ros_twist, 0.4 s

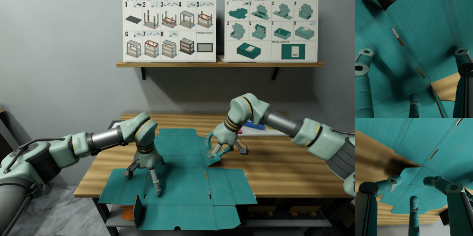R 582 -152 72, 13 29 -95, -4 96 29, 46, tips 0 -34 147, 25 15 147, -25 15 147. L 504 106 14, 0 0 -100, 0 100 0, 142, tips 0 83 146, 71 -42 146, -72 -41 146. Base. Head 0 31. Camera 114 -1 520, 86 0 -52, 0 -100 0

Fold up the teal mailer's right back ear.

right_twist: {linear: {x: -0.002, y: -0.089, z: -0.058}, angular: {x: 0.87, y: 0.00, z: 0.10}}
right_gripper: {position: 0.042}
right_thumb: {thumb_x: 0.000, thumb_y: -0.010, thumb_z: 0.003}
right_index: {index_x: 0.000, index_y: 0.000, index_z: 0.000}
right_middle: {middle_x: 0.000, middle_y: 0.000, middle_z: 0.000}
left_twist: {linear: {x: 0.000, y: -0.001, z: 0.000}, angular: {x: 0.00, y: 0.00, z: 0.00}}
left_gripper: {position: 0.134}
left_thumb: {thumb_x: 0.000, thumb_y: -0.003, thumb_z: 0.000}
left_index: {index_x: 0.000, index_y: 0.000, index_z: 0.000}
left_middle: {middle_x: 0.000, middle_y: 0.000, middle_z: 0.000}
cmd_vel: {linear: {x: 0.000, y: 0.000}, angular: {z: 0.002}}
head: {pan: 0.00, tilt: 0.00}
